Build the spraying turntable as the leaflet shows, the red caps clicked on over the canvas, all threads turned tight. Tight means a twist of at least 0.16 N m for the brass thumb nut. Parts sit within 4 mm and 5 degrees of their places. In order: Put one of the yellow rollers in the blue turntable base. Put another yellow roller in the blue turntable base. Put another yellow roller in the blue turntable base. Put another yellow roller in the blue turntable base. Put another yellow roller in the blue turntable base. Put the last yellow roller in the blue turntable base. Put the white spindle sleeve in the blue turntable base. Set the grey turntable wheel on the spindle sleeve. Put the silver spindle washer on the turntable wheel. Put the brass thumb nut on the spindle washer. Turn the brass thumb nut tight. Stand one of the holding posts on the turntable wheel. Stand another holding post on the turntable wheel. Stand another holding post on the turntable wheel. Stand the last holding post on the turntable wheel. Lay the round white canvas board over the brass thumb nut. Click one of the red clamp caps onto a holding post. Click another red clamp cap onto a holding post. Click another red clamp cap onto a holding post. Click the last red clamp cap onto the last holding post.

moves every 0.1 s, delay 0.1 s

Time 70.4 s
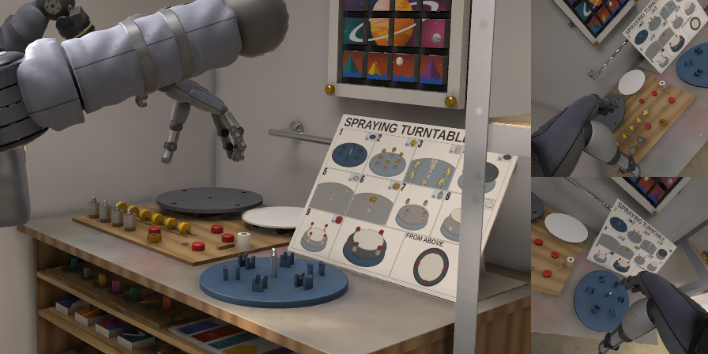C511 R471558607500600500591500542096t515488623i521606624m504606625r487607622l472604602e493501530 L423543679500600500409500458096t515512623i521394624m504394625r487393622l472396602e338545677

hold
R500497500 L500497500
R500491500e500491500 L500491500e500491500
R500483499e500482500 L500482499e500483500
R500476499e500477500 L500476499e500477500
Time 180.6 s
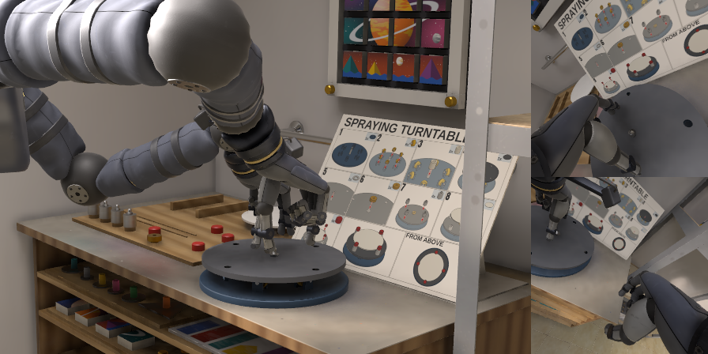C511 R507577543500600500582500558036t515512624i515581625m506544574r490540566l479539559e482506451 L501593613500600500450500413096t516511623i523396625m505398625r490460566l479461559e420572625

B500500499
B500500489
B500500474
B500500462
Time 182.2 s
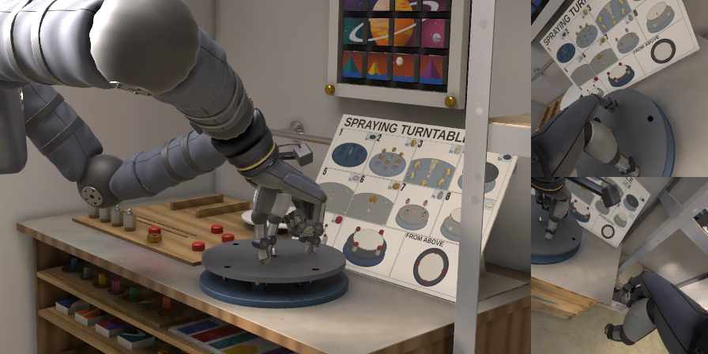C511 R506577529500600500587500548036t515512624i515581625m506544574r490540566l479539559e471506440 L507593599500600500441500419096t515512623i523394624m507394625r490460566l479461559e428572620

L481498522t500485501i500515501m500513501
L474499530t500488500i500512500m500513500
L469499535t500487500i500512500m500512500
L467500537t500486500i500512500m500512500e469507532
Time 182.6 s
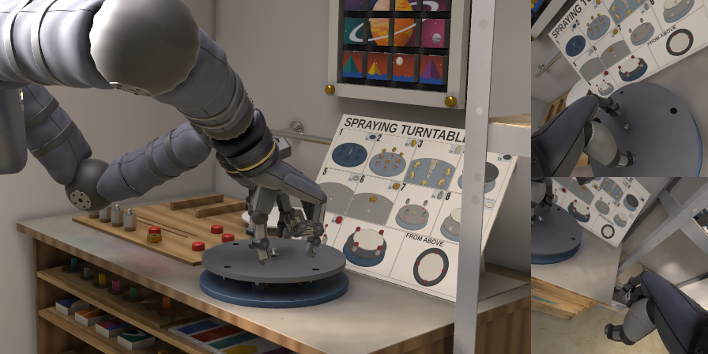C511 R506577529500600500587500548036t515512624i515581625m506544574r490540566l479539559e471506440 L498592610500600500441500419067t515494624i523413625m507411625r490460566l479461559e421575627

L466500538t500495500i500506500m500512500
L467500538t500497500i500505500m500505500
L467500538t500498500m500504500
L467500538t500497500
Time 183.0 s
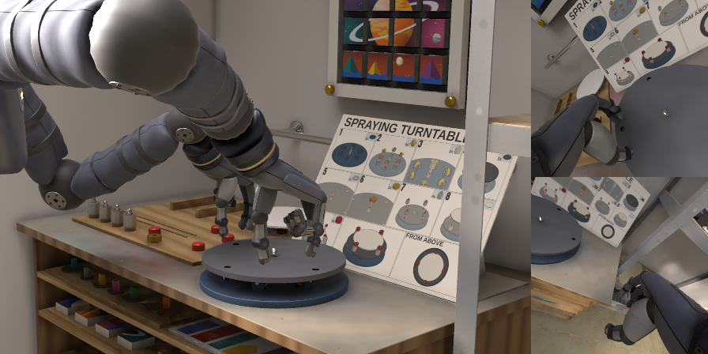C511 R506577529500600500587500548036t515512624i515581625m506544574r490540566l479539559e471506440 L483592627500600500441500419047t515485624i523423625m507423625r490460566l479461559e406578641

L467500538e460495529
L466501538500499500500t500494499i500504499m500504499r500500498l500500498e459491528
L466500537t500498500i500501500m500501500r500499500l501500500e457489526
L467500537t500501500r500500501l500500501e456486524
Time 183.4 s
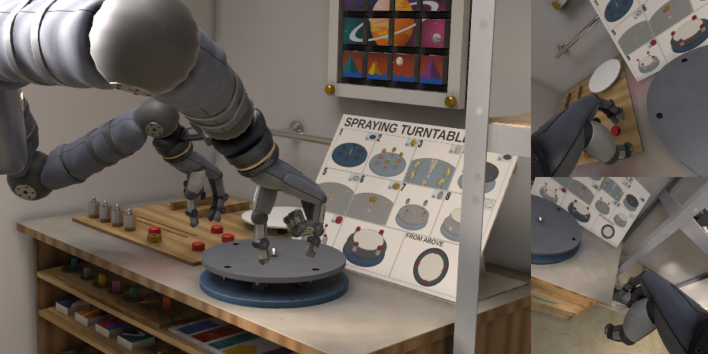C511 R506577529500600500587500548036t515512624i515581625m506544574r490540566l479539559e471506440 L470592641501600500441500419041t515481624i523425625m507425625r490460566l479461559e388576653

L467500538t500502500r500500501l500500501e455482522
L467500538500499501500i500499500m500499500e453478520
L467501538e453474518
L467504537
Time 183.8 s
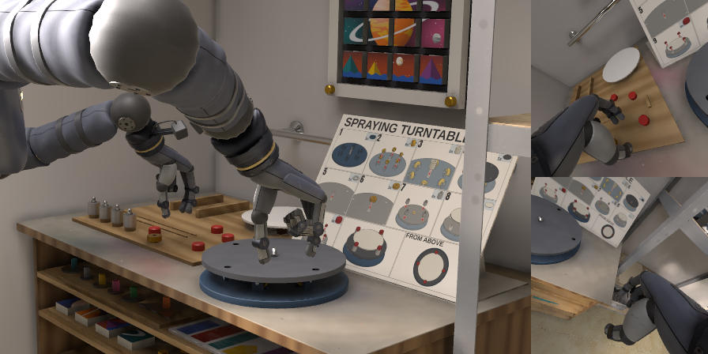C511 R506577529500600500587500548036t515512624i515581625m506544574r490540566l479539559e471506440 L454592660500600499442500419042t515481624i523425625m507425625r490460566l479461560e367568663

L471512532
L477519526
L487521515501499500500
L496518505
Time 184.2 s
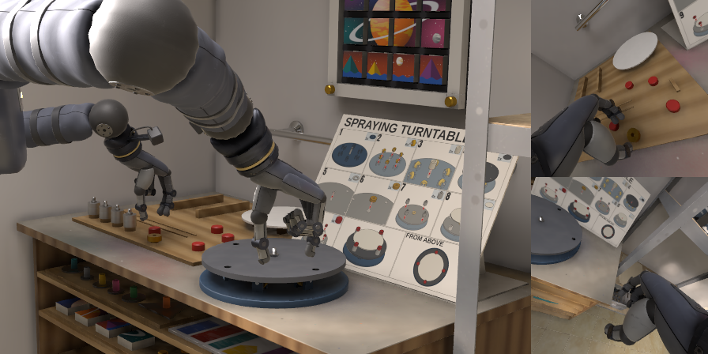C511 R505577529500600500587500548036t515512624i515581625m506544574r490540566l479539559e471506440 L443597672500600499442499419042t515481624i523425625m507425625r490460566l479461560e349558667

L500510500
L500503499500500500500
hold
L500500500
L501501500
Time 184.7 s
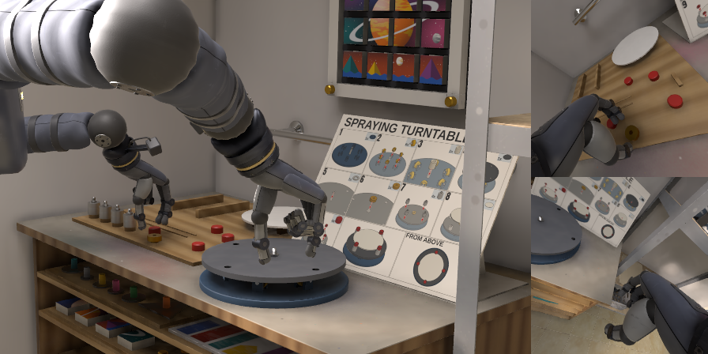C511 R506577529500600500588500548036t515512624i515581625m506544574r490540566l479539559e471506440 L442602673500600500443500418042t515481624i523425625m507425625r490460566l479461560e347558665

L502508498
L503514497
L502515498
L500513499
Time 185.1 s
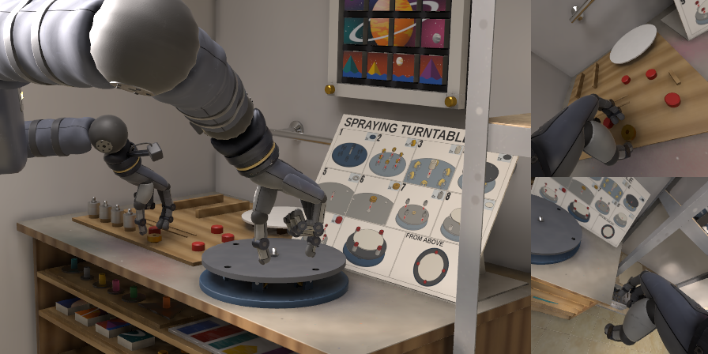C511 R506577529500600500587500548036t515512624i515581625m506544574r490540566l479539559e471506440 L442605673500600500443500418042t515481624i523425625m507425625r490460566l479461560e348560664

L500508500
hold
L500500500
Lt500496500i500504500m500504500
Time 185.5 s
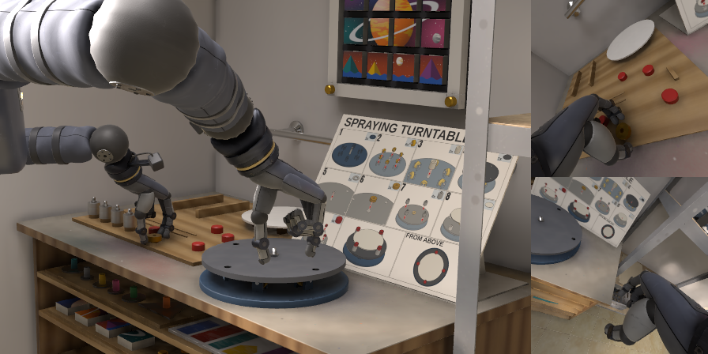C511 R506577529500600500587500548036t515512624i515581625m506544574r490540566l479539559e471506440 L443609672500600500443500418042t515481624i523425625m507425625r490460566l479461560e347562663

Lt500495500i500505500m500505500
hold
Lt500496500i500505500m500505500
Lt500497500i500505500m500505500
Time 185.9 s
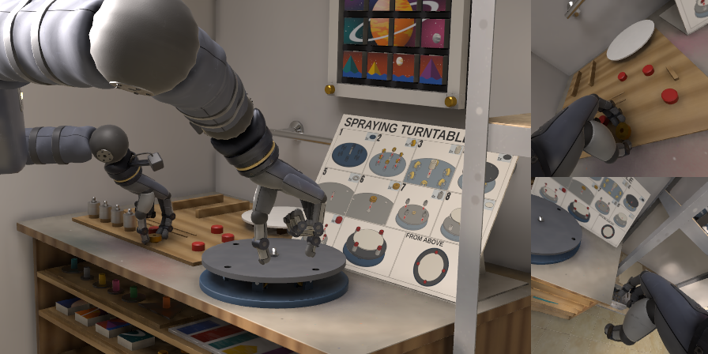C511 R506577529500600500587500548036t515512624i515581625m506544574r490540566l479539559e471506440 L443609672500600500443500418032t515477624i523430625m507429625r490460566l479461560e347562663

Lt500497500i500505500m500505500
Lt500497500i500505500m500505500
Lt500497500i500505500m500505500
Lt500501500i501500500m500502500
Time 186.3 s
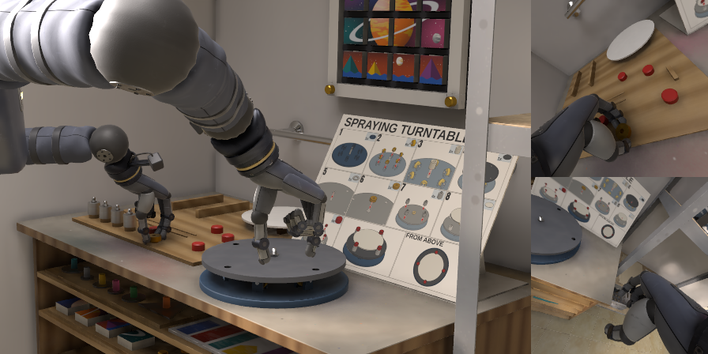C511 R506577529500600500587500548036t515512624i515581625m506544574r490540566l479539559e471506440 L443609672500600500443500418025t515475624i523434626m507435625r490460566l479461560e347562663

Lt500496499i500501499
Lt501490498i499503499m499502499r500500497l500500498
Lt501487497i499505498m499504498l501500497
L500499500i499506499r500500497
L500492500i499507499m500505498r500500497l501499497e501495505
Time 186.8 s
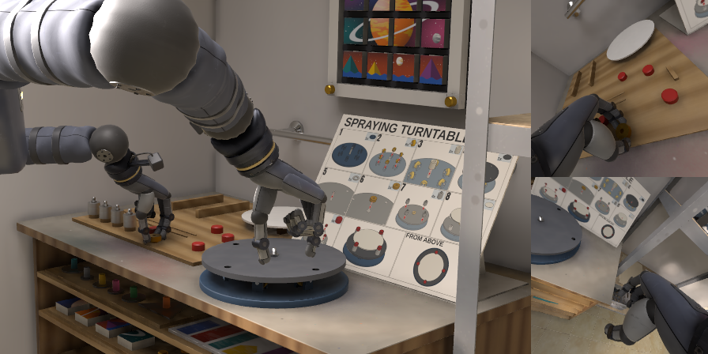C511 R506577529500600500587500548036t515512624i515581625m506544574r490540566l479539559e471506440 L443609672500600500443500418023t515473624i524435625m506436625r490460564l478461558e347562663

L501482500i499507498r500500497
L504470496r500500497l500500498
L509463490r500500497l500500498
L519469480
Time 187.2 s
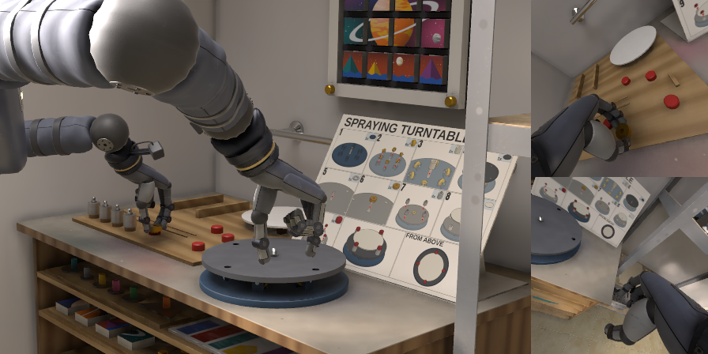C511 R505577529500600500587500548036t515512624i515581625m506544574r490540566l479539559e471506440 L443602672500600500443500418022t515473624i523436625m506437625r490460560l479460555e349560665

L529480470r500499497l500499498
L535489465
L537496463
L537499462t500489497r499499499l500499499
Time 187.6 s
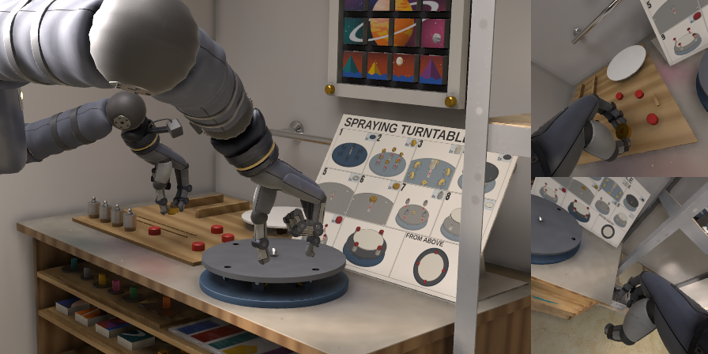C511 R505577529500600500588500548036t515512624i515581625m506544574r490540566l479539559e471506440 L453592662500600500443500418022t515473624i523436625m506437625r490459558l479460553e366567664

L536500462500499500500e551516479
L536500463500497500500
L536500463499496500500r500498499
L537500462499495499500
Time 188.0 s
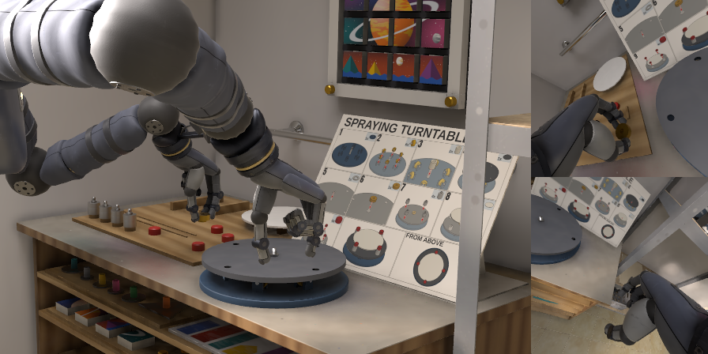C511 R505577529500600500587500548036t515512624i515581625m506544574r490540566l479539559e471506440 L469592646500600500444500417022t515473624i523436625m506436625r490458556l478458551e389575654

L536500462500494499500
L536499463500494500500
L536500464500495500500e542495468
L534501465500495500500e537492470
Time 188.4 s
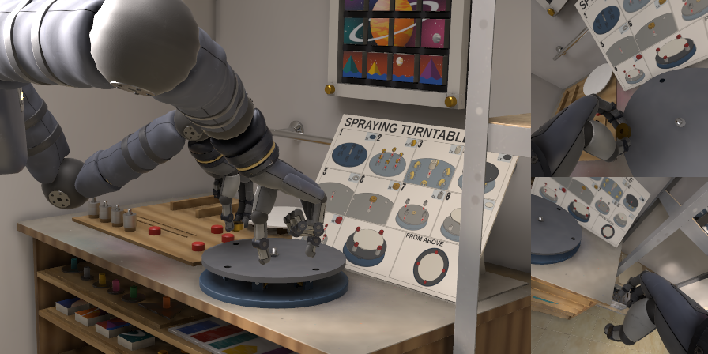C511 R506577529500600500588500548036t515512624i515581625m506544574r490540566l479539559e471506440 L487592627500600500452500412022t514473624i523436625m506436625r490457556l478458551e410577639

L530502468500495499500
L522504477
L513505486
L505504494
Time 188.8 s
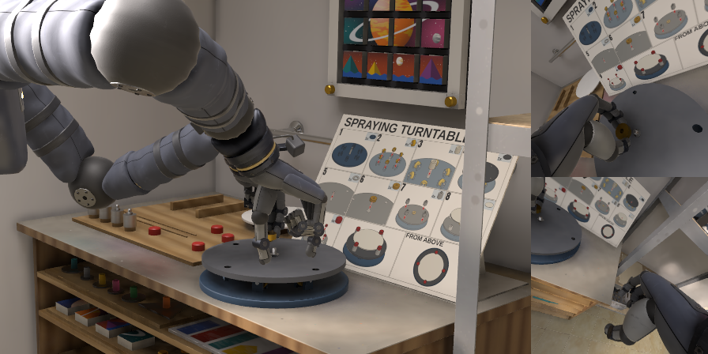C511 R506577529500600500588500548036t515512624i515581625m506544574r490540566l479539559e471506440 L500593613500600500457500410022t514473624i523436625m506436625r490457556l478458551e423574627

L501501499
hold
hold
L500500500
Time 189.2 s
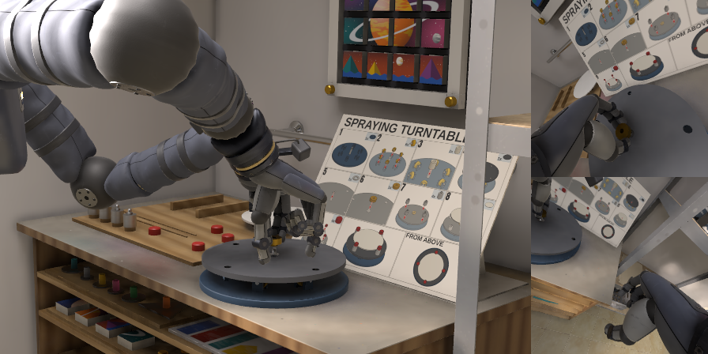C511 R506577529500600500587500548036t515512624i515581625m506544574r490540566l479539559e471506440 L502594612501600500457500410022t514473624i523436625m506436625r490457556l478458551e424574625

L501501500
L501503500500499501500
L500505500
L500506500500500500500
L499506500
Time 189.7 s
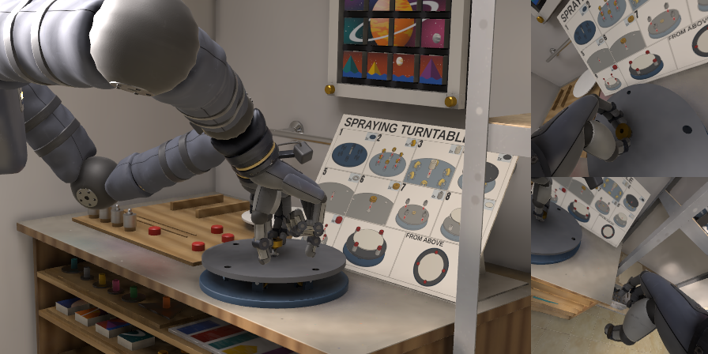C511 R506577529500600500587500548036t515512624i515581625m506544574r490540566l479539559e471506440 L502595612500600500458500409022t514473624i523436625m506436625r490457556l478458551e424574625

hold
L499501500
hold
hold
L499501501500522500500
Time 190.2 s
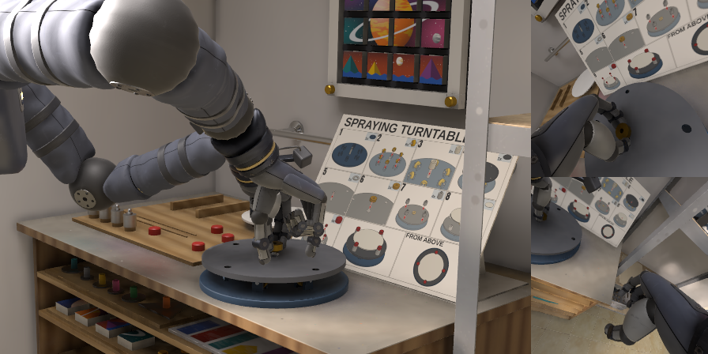C511 R506577529500600500587500548036t515512624i515581625m506544574r490540566l479539559e471506440 L502596612500600500458500409022t515473624i524436625m506437625r490457556l478458551e423574625

L499501501500545500500e476501542
L498501501500554500500
L498501501499554500500
L499501501499554500500
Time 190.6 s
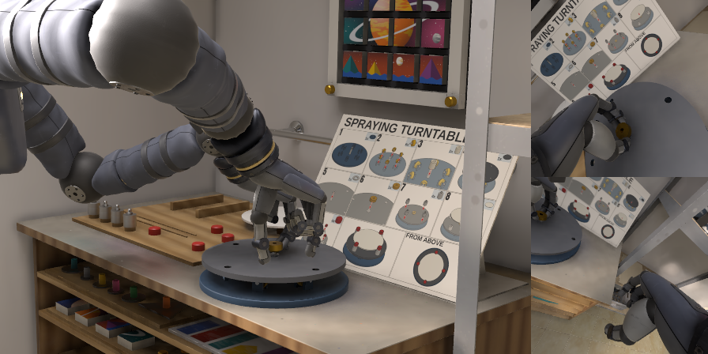C511 R505577529500600500587500548036t515512624i515581625m506544574r490540566l479539559e471506440 L502597612500600500412500452022t516472624i524435625m506437625r490457556l478458551e416574638

L499501500500555500500e486479544
L498501500500555500500t499491498m500505498
L498502501499554500500
L498502501499553500500
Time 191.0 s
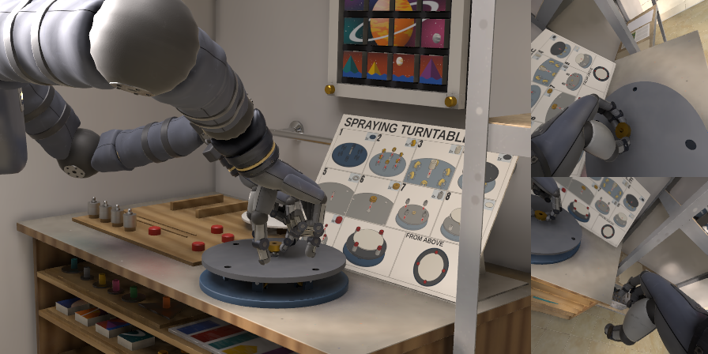C511 R506577529500600500588500548036t515512624i515581625m506544574r490540566l479539559e471506440 L502597612500600501405499531022t515472624i524434625m506436625r490457556l478458551e411566656

L498501501499552500500
L498501501499552500500
L498502501500553500500
L498501501500554500500
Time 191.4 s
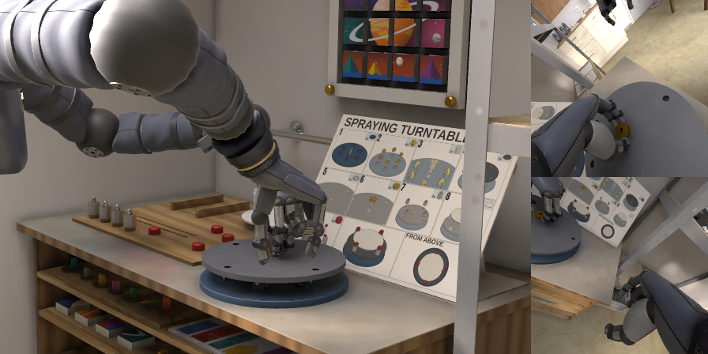C511 R506577529500600500588500548036t515512624i515581625m506544574r490540566l479539559e471506440 L502597612500600500446500584022t514472624i524435625m506435625r490457556l478458551e418556660

L498501501500555501500
L498501501500555501500
L498501501500555500500
L498501501501554500500t503491498m500507498
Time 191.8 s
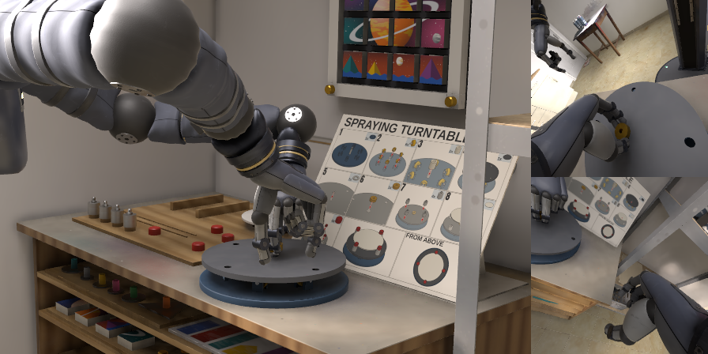C511 R506577529500600500588500548036t515512624i515581625m506544574r490540566l479539559e471506440 L502597612501600499534500594022t513472624i523436625m506436625r490457556l478458551e435548650

L498501501501552501500e535471460
L499500502501534501500
Lt503488498i500504500m500504499
L499501502500502500500
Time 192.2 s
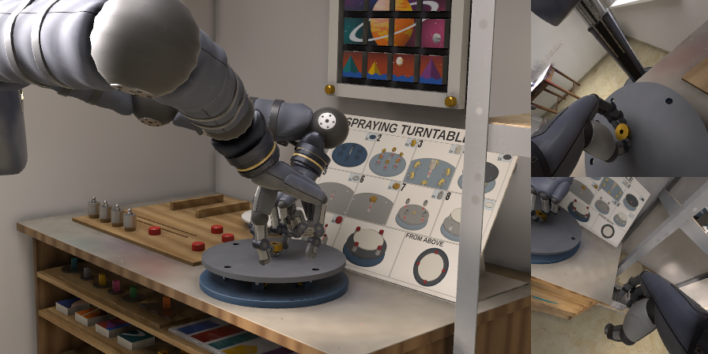C511 R506577529500600500587500548036t515512624i515581625m506544574r490540566l479539559e471506440 L502597612500600499581500559022t514474624i523437625m506438625r490457556l478458551e449538635

hold
L499501502
Lt502491498m500504499
L499501501501498500500t501497499i500502499m500501499
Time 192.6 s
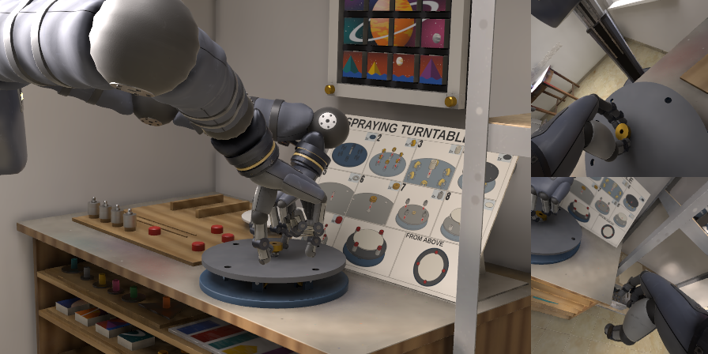C511 R506577529500600500587500548036t515512624i515581625m506544574r490540566l479539559e471506440 L502597612500600499582500557022t514474624i524436626m506437625r490457556l478458551e449537635

L499501500501494500500t500501500i500499500m500499500
L500502500500477500500t500502500i500498500m500498500
L500502500500458500500t500503500i500496500m500496500
L500500501500448500500t501503500i500495500m500495500e465521543
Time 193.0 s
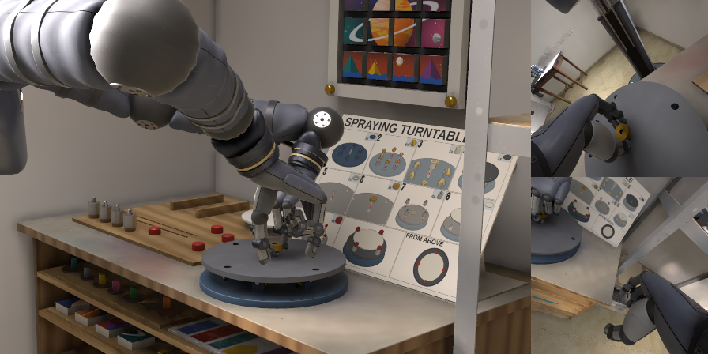C511 R506577529500600500587500548036t515512624i515581625m506544574r490540566l479539559e471506440 L502597611500600500566500575026t514476624i524435626m506436625r490457556l478458551e447539638

L500499501499446500500t501503500i500494500m500495500r500501502l500501503
L500498500499446500500t501500500i500496500m500496500r500502506
L500499499500446500500r500501504l501503504
L501499500500447499500r500503504l501502503
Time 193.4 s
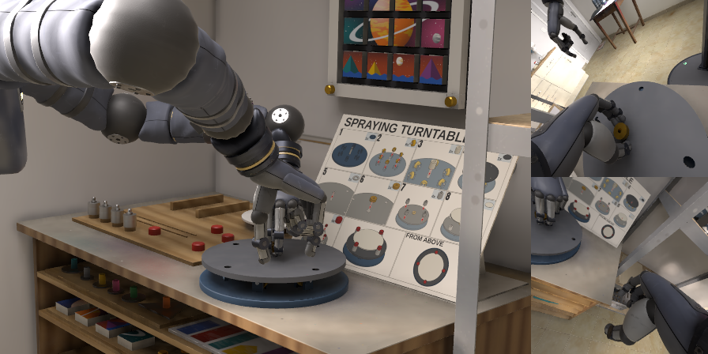C511 R506577529500600500587500548036t515512624i515581625m506544574r490540566l479539559e471506440 L502597612499600501492499600034t515479624i524429626m506430625r490459560l478459554e431549655

L500499500499448499500r500502504l501501503
L500498499499450499500e468523505
L500499499499451499500l500500502
L500500500500451500500r500500502l500500502e483523490
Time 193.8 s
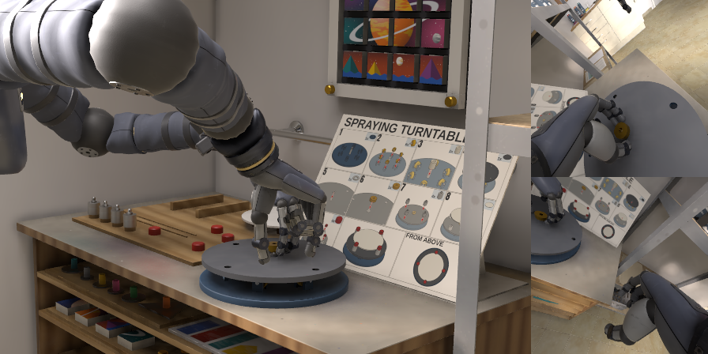C511 R505577529500600500587500548036t515512624i515581625m506544574r490540566l479539559e471506440 L502597612499600500425499566034t515478624i524429626m506429625r490461564l479461557e416556662

L500499500500450500500
L500499499500448500500r500499501
L500500500500447500500r500499501
L500500500501447500500
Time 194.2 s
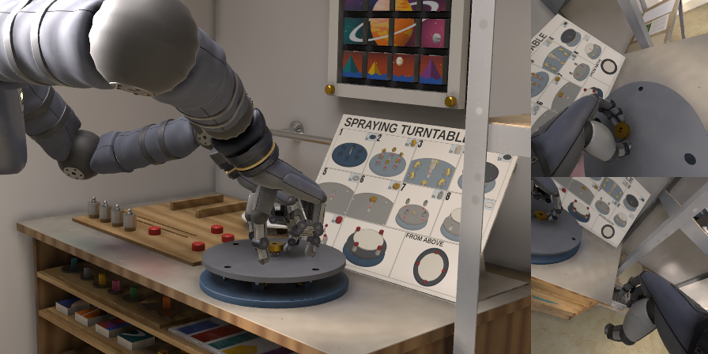C511 R505577529500600500587500548036t515512624i515581625m506544574r490540566l479539559e471506440 L502597612500600499400500495034t515478624i524429626m506429625r490460566l478461559e411566655

L500500500501447500500
L500500500501446501500t500495500i500506500m500505500
L499501499500446501500e527503452
L499500498501459501500t500495500i500506500m500505500
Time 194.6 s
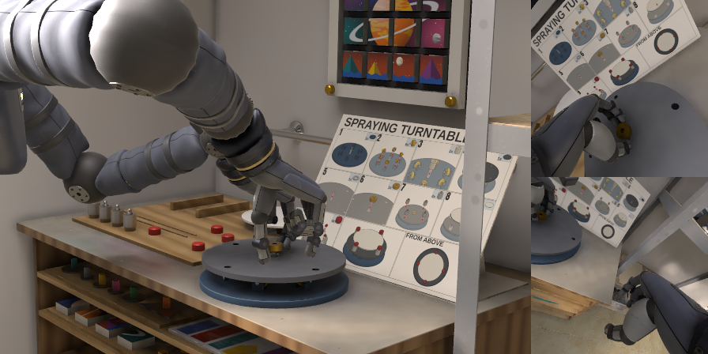C511 R506577529500600500587500548036t515512624i515581625m506544574r490540566l479539559e471506440 L502597612501600499427500431032t515477624i524430626m506430625r490460566l478461559e418574637

L499500499501482501500t501501500i500506500m500505500
Li500501500m500505500
L499501500500502501500t501496499i499503499m500500499
L499501499500515501500t501491498i499504498m500501498r500500498l500500499
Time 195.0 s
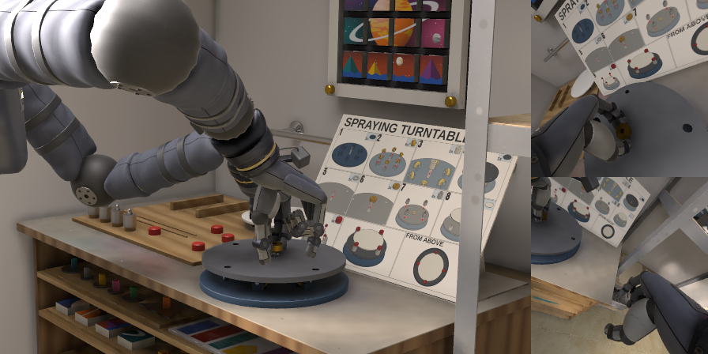C511 R506577529500600500587500548036t515512624i515581625m506544574r490540566l479539559e471506440 L502597612501600500456500410025t515476624i525435626m506437625r490460566l478461559e423573628

L500500499500535501500t501489497i499506498m500502498r500500497l501500497
L500500500500548500500t500493498m500503499
L500500500500553500500t500494499r500500497l501499497e477491547
L500500500499553500500t500493499r500500497
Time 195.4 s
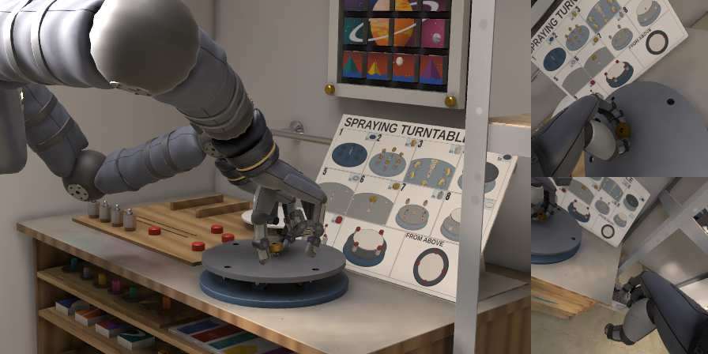C511 R506577529500600500587500548036t515512624i515581625m506544574r490540566l479539559e471506440 L502597612500600500416500446023t516473624i524434625m506436624r490460563l479461557e417573638

L500500499499553500500t500492498m500504499l501499498
L499500499499552500500t500491498i498507498r500500497l500500498
L499500499499551500500t500491498l500500498
L499500499499551500500i499508498m500505498r500499497l500500498
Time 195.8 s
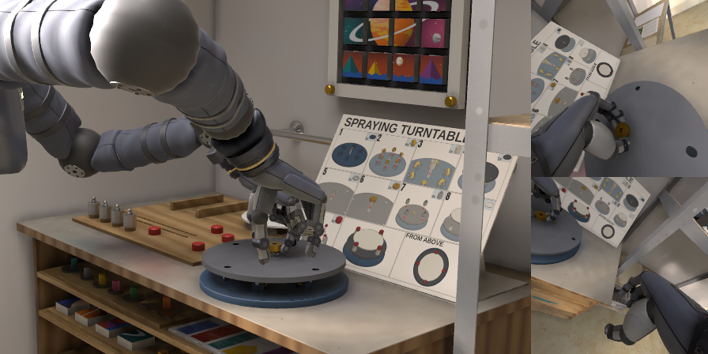C511 R506577529500600500587500548036t515512624i515581625m506544574r490540566l479539559e471506440 L502597612500600501403499523022t515472624i524434625m506435625r490460560l479460554e411565656

L499500499499550500500i499508498l500499498e515473516
L499500498499549500500e523467512
L499500499499549501500t502491498r499499498
L499500500500550501500
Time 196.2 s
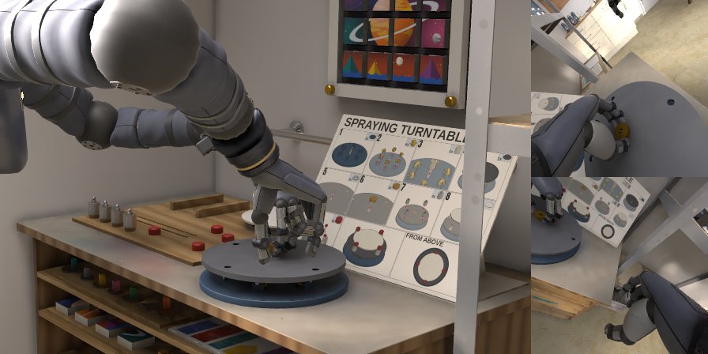C511 R506577529500600500588500548036t515512624i515581625m506544574r490540566l479539559e471506440 L502597612500600501445500583022t514472624i524435625m506436624r490459557l479459552e417553664

L499500499500552500500r500499499l500499499
L499500499500553500500
L499500500500553500500t502491498i499506499m501504499r500498499
L498500500500553500500t503490498
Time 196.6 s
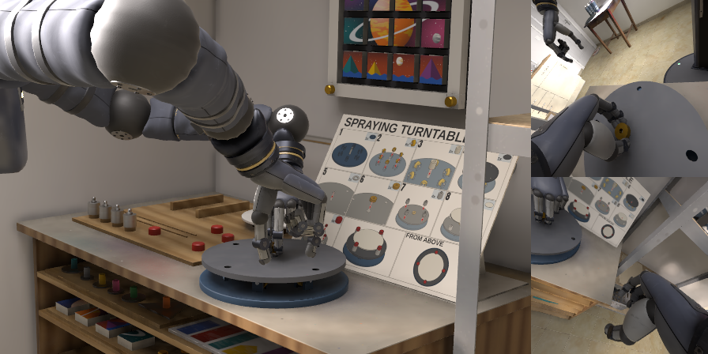C511 R506577529500600500588500548036t515512624i515581625m506544574r490540566l479539559e471506440 L502597612500600500520500598022t514473624i524436625m506436624r490458556l478458551e433547654

L498500500500554500500t502491498m500503499
L498500500500549501500
L499499500501528501500t502488497m500503499
L499499500501509500500
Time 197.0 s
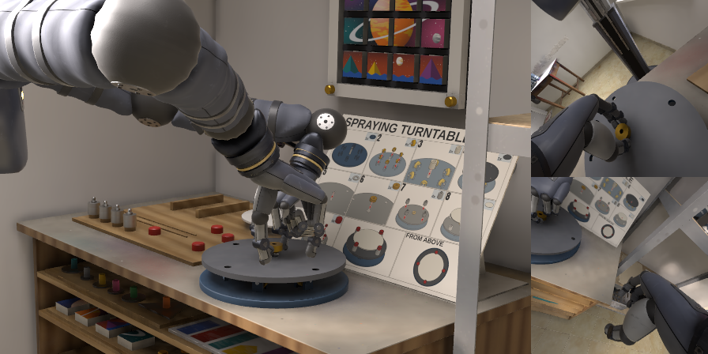C511 R506577529500600500588500548036t515512624i515581625m506544574r490540566l479539559e471506440 L502597611500600499577501564023t515474624i524436626m506436624r490457556l478458551e448538636

hold
L499500501
hold
L499499500500500500500
